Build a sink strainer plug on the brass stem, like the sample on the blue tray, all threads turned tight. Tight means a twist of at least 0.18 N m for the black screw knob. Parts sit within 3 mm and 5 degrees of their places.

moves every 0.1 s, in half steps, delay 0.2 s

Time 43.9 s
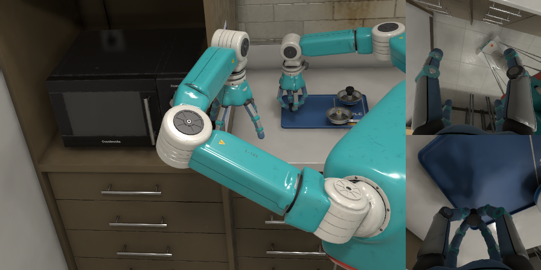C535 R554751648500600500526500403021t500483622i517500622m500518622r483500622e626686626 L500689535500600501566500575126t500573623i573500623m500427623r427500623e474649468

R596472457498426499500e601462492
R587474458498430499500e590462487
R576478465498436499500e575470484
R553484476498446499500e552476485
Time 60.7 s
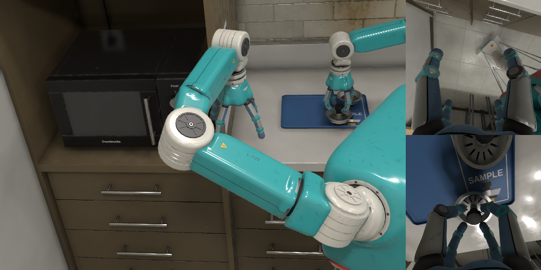C535 R585749635500600500558500418037t500474623i526500623m500525623r475500623e655680623 L500689535500600501566500575126t500573623i573500623m500427623r427500623e475651468

R501498498500432500500t500504501i496500501m500496501r504500501
R501496498t500504501i497500501m500497501r503500501
Rt500505500i495500500m500496500r504500500
R503498499500500500500t500504500m500495500r506500500
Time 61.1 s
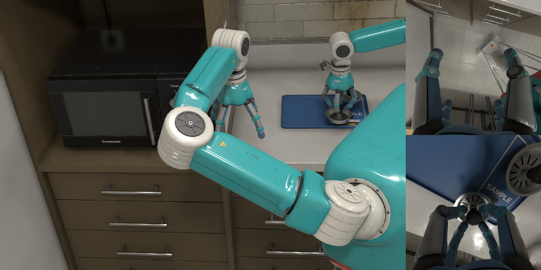C535 R585749635500600500595500469030t500479623i521500623m500522623r478500623e655680623 L500689535500600501566500575126t500573623i573500623m500427623r427500623e475650468

Rt500507497i489500495m500489496r511500496
R501496498t500512494i482500490m500482491r517500491
Rt500510494i484500492m500485492r514500492
Rt500508496i487500494m500487494r511500494
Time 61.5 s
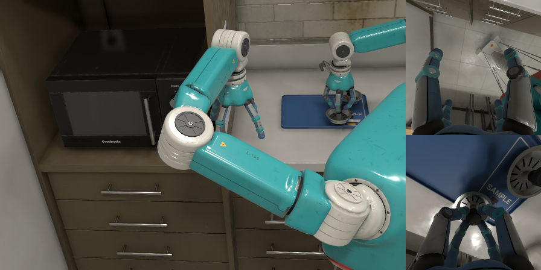C535 R585749635500600500595500469023t500482623i518500623m500519623r482500623e655680623 L500689535500600501566500575126t500573623i573500623m500427623r427500623e475650468

Rm500488494
R501498498t500509495i485500492m500486492r513500493
R501502498t500510495m500485492r514500493
R501508498500508500500i484500492
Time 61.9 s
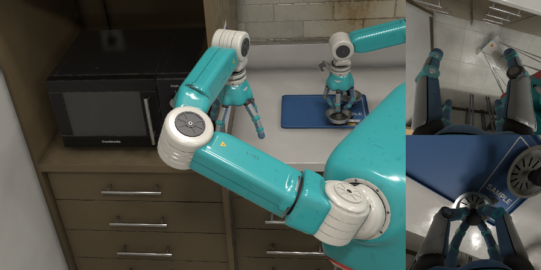C535 R585749635501600500595500469022t500483623i518500623m500518623r482500622e655680623 L500689535500600501566500575126t500573623i573500623m500427623r427500623e475650468

R503510499500548500500t500511494i483500491m500483491r516500492
R503512499500594500500t500513493i479500489m500479489r520500490
R503514499500614500500t500516491i476500486m500477486r523500487
R503516499500618500500t500518490i473500483m500473483r526500484
